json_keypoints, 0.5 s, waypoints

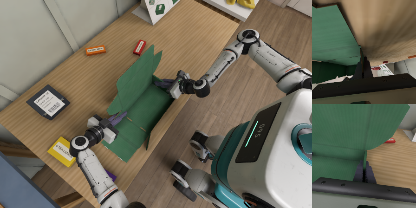R 550 -103 46, 78 2 -62, 3 -100 0, 9. L 583 138 23, 3 -85 -53, 100 3 0, 2. Base. Camera 353 276 743, 17 -36 -92, -79 -60 9
{"right": {"points": [456.1, -105.9, 120.9, 549.4, -89.1, 45.9, 550.1, -117.6, 45.9]}, "left": {"points": [579.6, 239.2, 86.7, 593.9, 138.1, 22.7, 571.5, 137.5, 22.6]}, "base": [0.0, 0.0, 0.000]}

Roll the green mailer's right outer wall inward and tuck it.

{"right": {"points": [457.1, -105.2, 92.2, 549.0, -89.1, 15.4, 549.6, -117.9, 15.5]}, "left": {"points": [579.9, 238.5, 86.1, 592.9, 137.7, 21.6, 572.9, 137.2, 21.4]}}
